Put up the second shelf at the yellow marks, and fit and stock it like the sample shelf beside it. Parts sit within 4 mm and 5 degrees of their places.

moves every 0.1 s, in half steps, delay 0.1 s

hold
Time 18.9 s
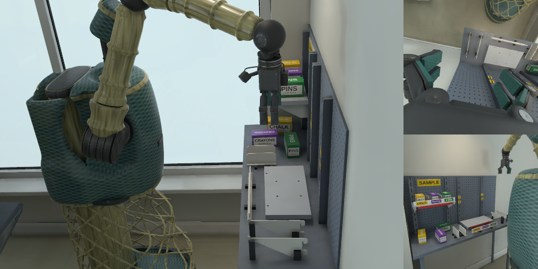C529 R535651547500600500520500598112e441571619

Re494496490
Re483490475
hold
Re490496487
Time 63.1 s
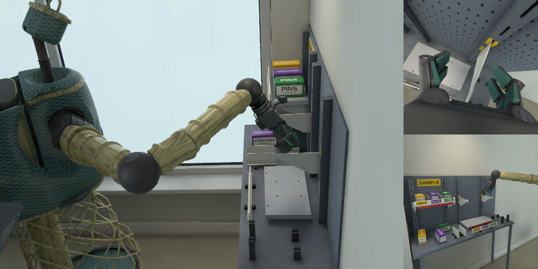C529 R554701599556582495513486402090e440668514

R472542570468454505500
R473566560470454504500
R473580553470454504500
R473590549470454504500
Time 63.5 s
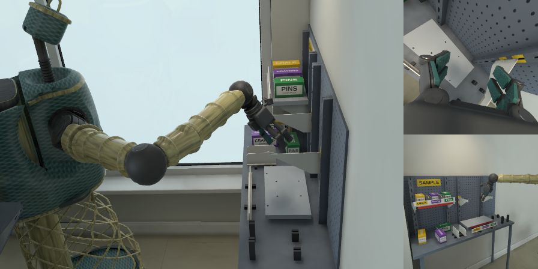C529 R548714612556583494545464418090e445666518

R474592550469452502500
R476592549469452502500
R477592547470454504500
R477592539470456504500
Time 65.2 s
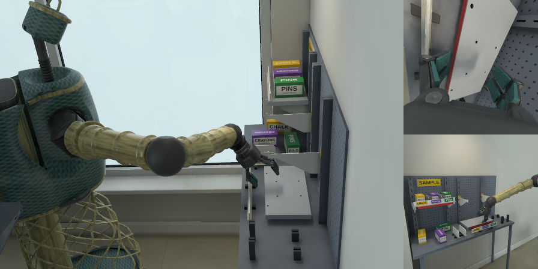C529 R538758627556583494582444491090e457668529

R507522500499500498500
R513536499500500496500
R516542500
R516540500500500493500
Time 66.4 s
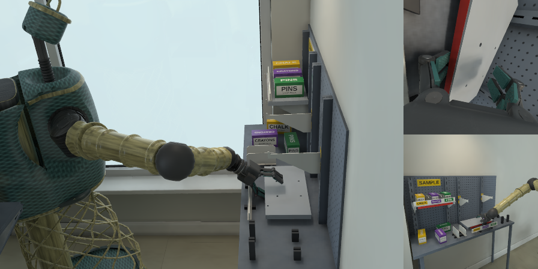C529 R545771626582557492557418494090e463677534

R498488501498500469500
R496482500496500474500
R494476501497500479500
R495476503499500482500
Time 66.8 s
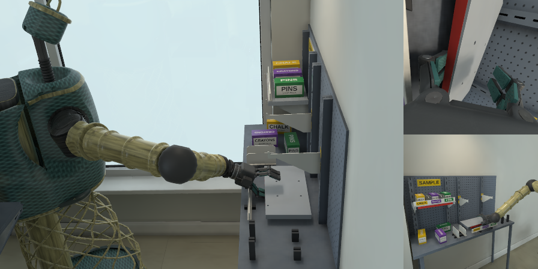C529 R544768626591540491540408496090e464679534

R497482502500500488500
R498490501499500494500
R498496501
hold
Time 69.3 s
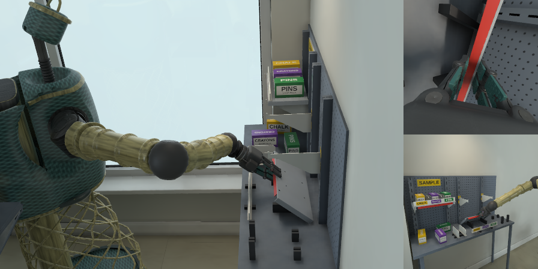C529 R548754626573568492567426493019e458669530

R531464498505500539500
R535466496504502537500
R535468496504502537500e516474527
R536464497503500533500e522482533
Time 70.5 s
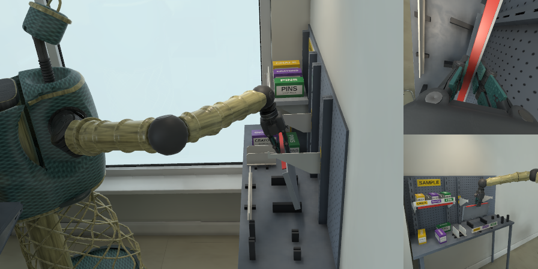C529 R550725626531595497595469490019e456655533

R402442512
R411434511
R429426510
R449410507e480488486
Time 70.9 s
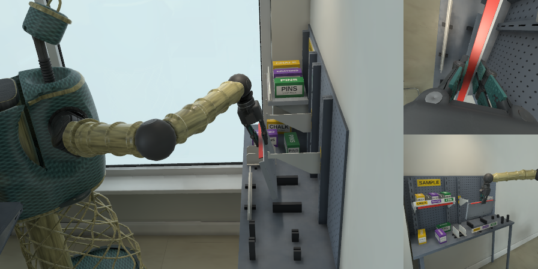C529 R531712628531595497595469490019e449653527

R466396506
R475388505
R477388504
R479386503
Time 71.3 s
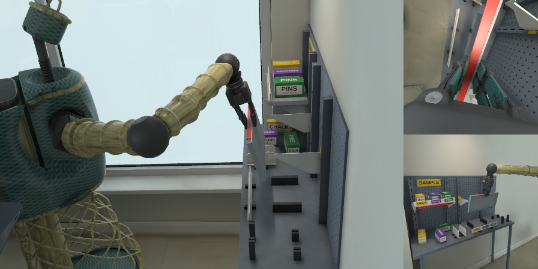C529 R524691628530595497595470490019e446647526

R481386504
R488394503
R503404501
R536430497
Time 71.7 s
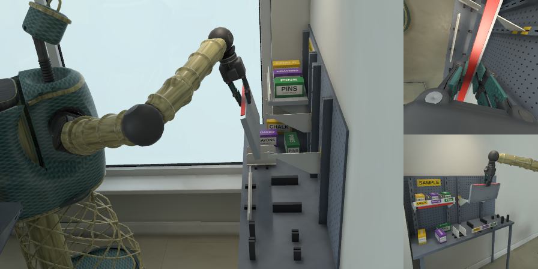C529 R520668629530595497595470490019e444638529

R569458494
R593480491
R602492491e531494537
R601502489
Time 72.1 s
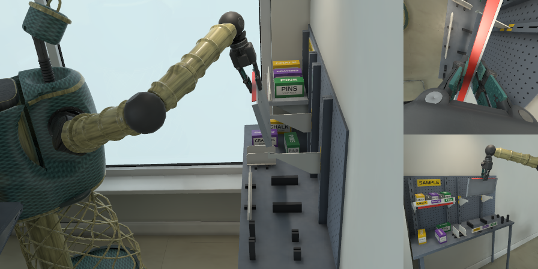C529 R536660627530595497595470490019e449635537

R596510489
R593514491
R584516492
R564512494
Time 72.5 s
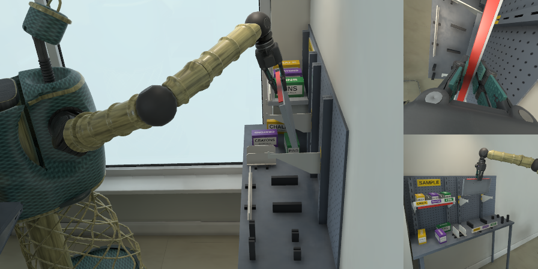C529 R557663625530595497595470490019e456634545

R539504495
R515500498
R501496502
hold
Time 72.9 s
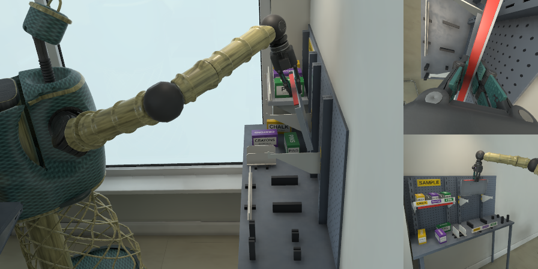C529 R565665624530595497595470490019e458634548

hold
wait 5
R497494502
R498492504501500497500
hold
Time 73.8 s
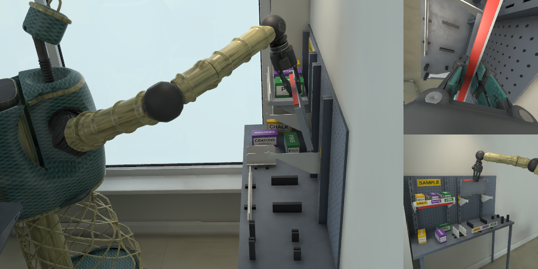C529 R564665624530595497595469490019e458634548

R497494502
hold
hold
R501498502
R504502502499500498500
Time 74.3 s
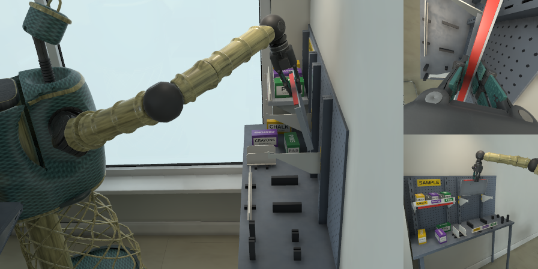C529 R564665624531595497595469490019e458634548

R508510502
R510514501500500496500
R499518503498500489500
R486518504498500480500
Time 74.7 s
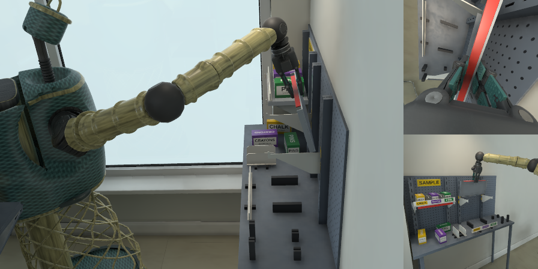C529 R567668624533594497594467490019e458636547

R468520505498502473500
R455520506497500467500
R450526506495500464500
R453530507495498464500
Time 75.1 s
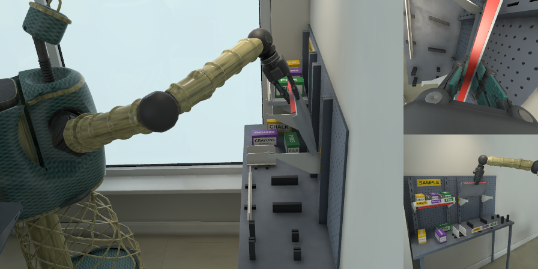C529 R560674625553585494584447490019e451641535

R457534507496498465500
R459538506496498465500
R464542505496500465500
R468544505496500465500
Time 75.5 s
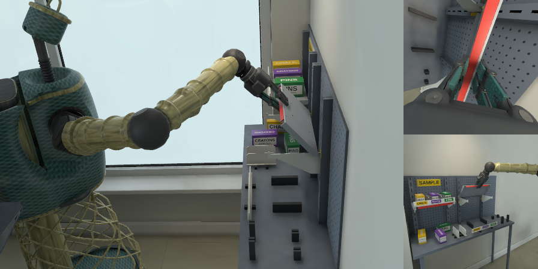C529 R551681626574567492566425492019e447649526

R470548504495500464500
R473548505495500464500e499548479
R476548503495500464500e503546486
R480550502496500465500
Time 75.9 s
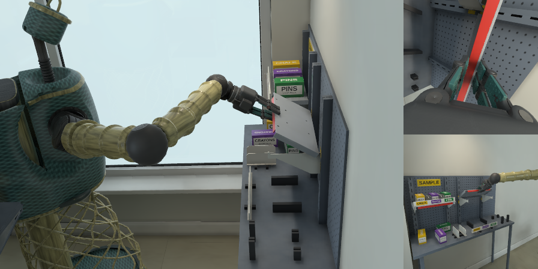C529 R545692627590543490543410495019e446658522

R486548504496500465500
R489546504496500470500
R492538502496498474500
R496530500498498480500
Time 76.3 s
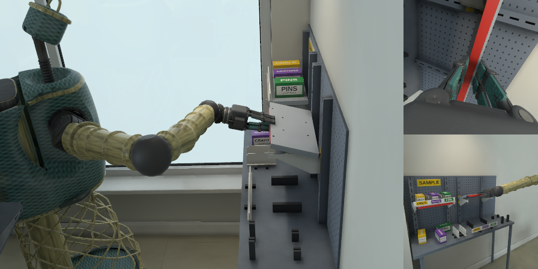C529 R542702627598518489518402498019e449664522

R498524501498500485500
R498520501499502487500
R498516501498500489500
R497514502499500491500
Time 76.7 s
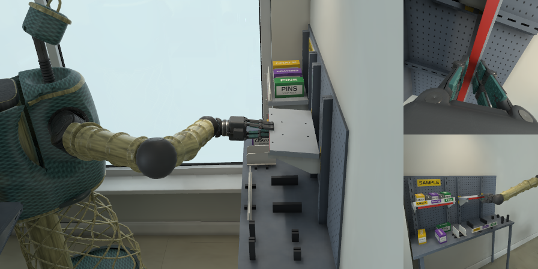C529 R542708627599505489505400499019e451666524

R496512500500500493500
R497510502499500494500
R497508502501500497500
R496506500501502497500
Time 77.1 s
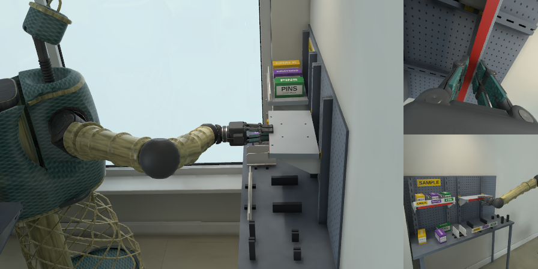C529 R542710627599499490499400500019e453667525

hold
hold
hold
hold
hold
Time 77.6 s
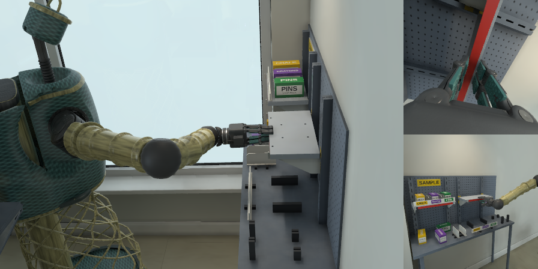C529 R542711627599497489497400500019e453668526

R498498501
R500498500
hold
R502500499
hold
R502500499
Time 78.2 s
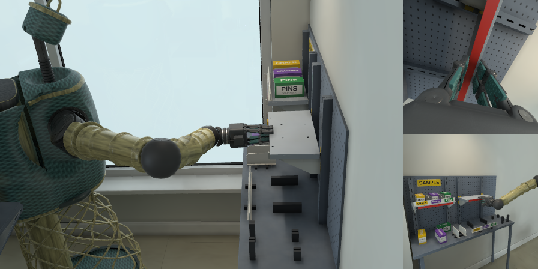C529 R542711627599497489497400500019e453668526

hold
R500498500
R500500500500500504525
R498500501
R497496502
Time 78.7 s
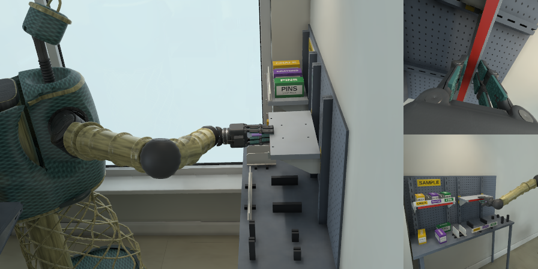C529 R542711627599499489499400500043e453667525

hold
R495498503
R488500503
R479500503
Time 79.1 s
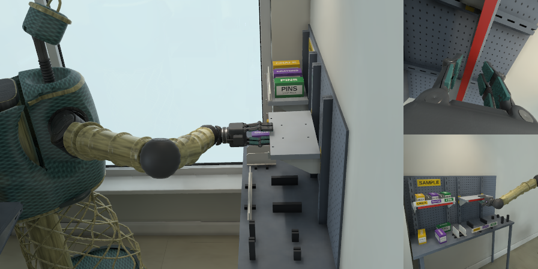C529 R541711627599499489499400500044e453667525

R465504504500500504500
R456508505501500509500
R458514504502500520500
R465518504503500528500
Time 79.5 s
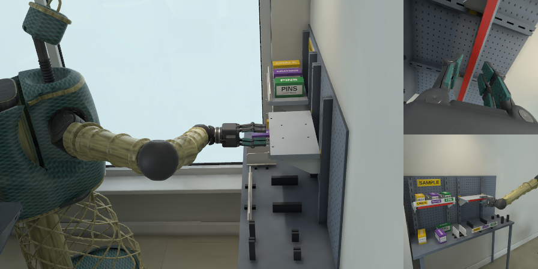C529 R533713628599507489507400499044e451668523

R469520507503500533500
R471522506504502535500
R471524506505500536500
R471526506504500537500
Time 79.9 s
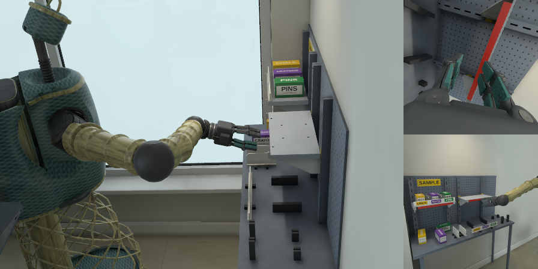C529 R527718629594532490532405496044e448667521

R473528505504500537500
R475534505504500537500
R479548503503500536500
R485562502504500535500
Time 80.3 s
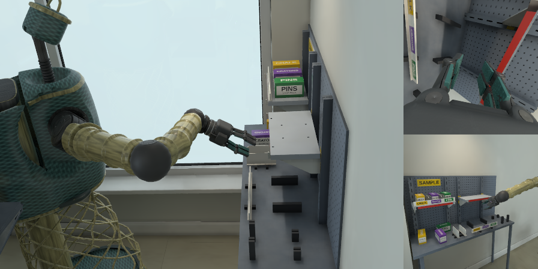C529 R521726629582556491556417494044e447666520

R489570502505500536500e507510503
R491572501504500537500
R489574502504500537500
R490572503504500535500
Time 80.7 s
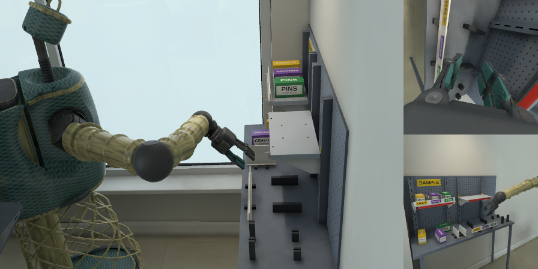C529 R519742629564576493576435492044e449667522

R490570503504500535500
R491566501503500533500
R493550500503500524500
R496528500502500515500
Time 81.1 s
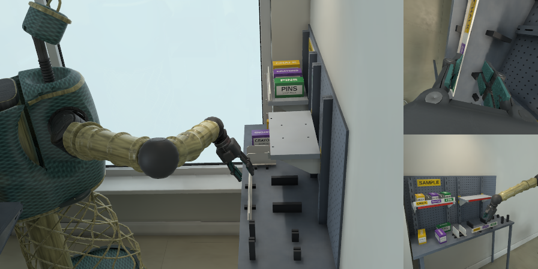C529 R518756630546589495588454490044e452667525

R496512500
hold
hold
hold
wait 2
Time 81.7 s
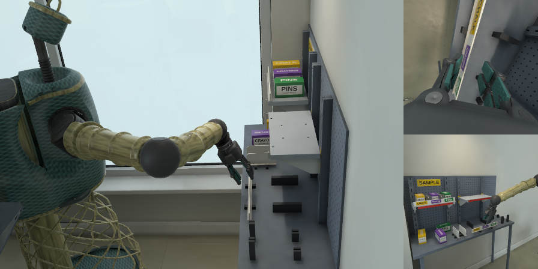C529 R517757630543590495590457490044e453667525

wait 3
R500502500
hold
hold
R501498502
hold
R500500500501500502486
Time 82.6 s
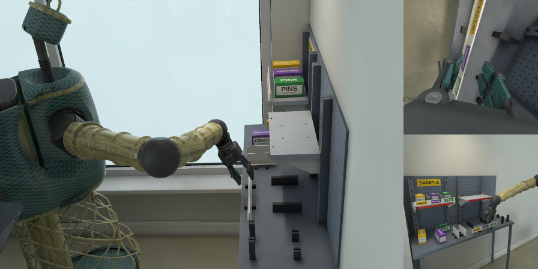C529 R518758630543590495590457490044e453667526

R500502500501500506500
R503506501500500512500
R507512500500500519500
R511516498502500527500
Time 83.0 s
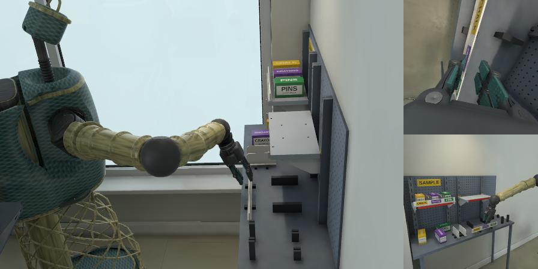C529 R518759629535594496593465490030e454666527

R512518497505500532500
R512520497503500533500
R511522498503500533500
R509524499503500528500
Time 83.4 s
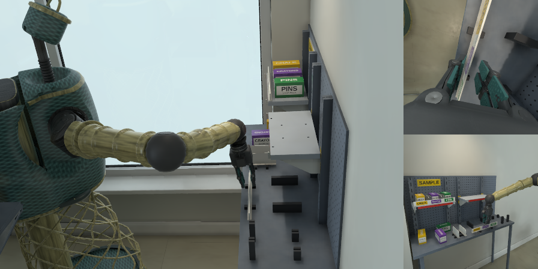C529 R521764629511599498599489489030e458665532

R506528499502500520500
R504534500502500511500e514516512
R503538501
R500538500
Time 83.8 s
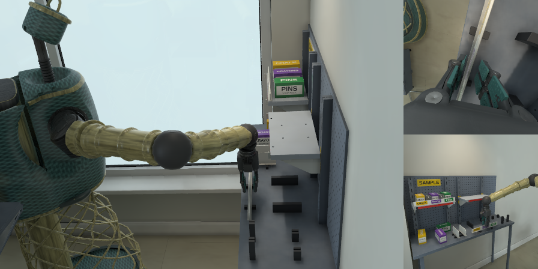C529 R522771629501600500599499489030e462667535

R497530499500500500500
R498518501
hold
hold
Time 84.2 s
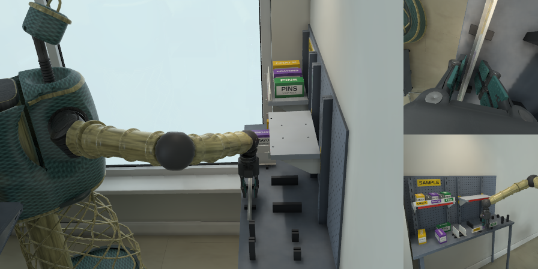C529 R522776629501600500599499489030e463669536

hold
hold
R500500500500500500470
hold
hold
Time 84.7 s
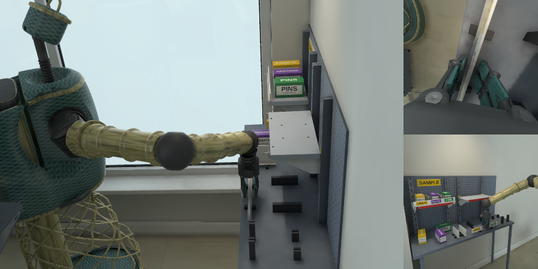C529 R522776629501600500599499489014e463669536

hold
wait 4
R498490501
R498476501
R501450502
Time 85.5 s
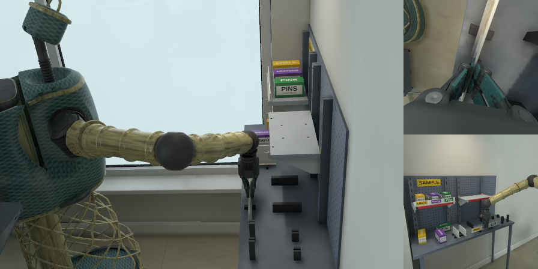C529 R522775629501600500599499489003e462668535

R505424501
R507406500
R510394501
R512388500
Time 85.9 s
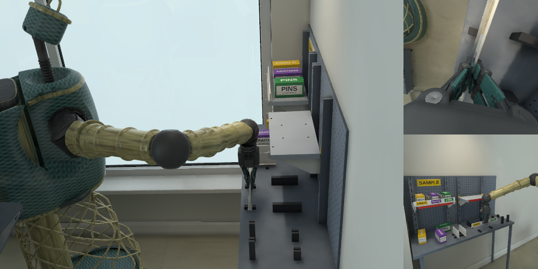C529 R523758628501600500599499489003e458663532

R512388500
R510388501e488474496
R510390501
R512390500
